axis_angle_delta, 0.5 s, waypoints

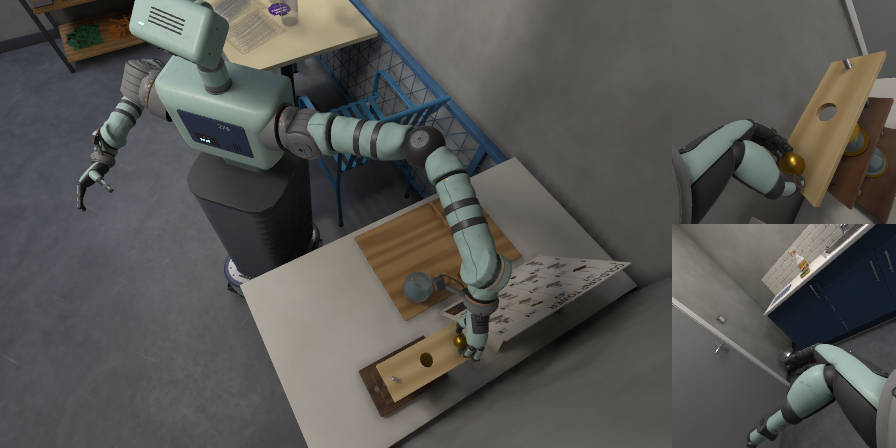R 296 -333 198, 67 73 -10, 69 -67 -27, 81, tips 13 -10 103, 18 89 104, 3 90 105. L 387 727 301, -1 0 -100, -91 -42 1, 29, tips 13 -18 104, 20 -61 106, 5 -60 105. Base. Camera 628 492 1115, -46 -13 -88, -31 95 3

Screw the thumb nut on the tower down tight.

right position: 0.1 -0.1 -0.1; rotation: 0.92 0.28 0.27 0.1
left position: 0.2 0.0 0.0; rotation: 0.01 -0.02 1.00 31.5; gripper: 2.1; thumb: 0.0 -0.4 0.0; index: 0.0 0.6 0.0; middle: 0.0 0.4 0.0
base: 0.0 0.0 0.0
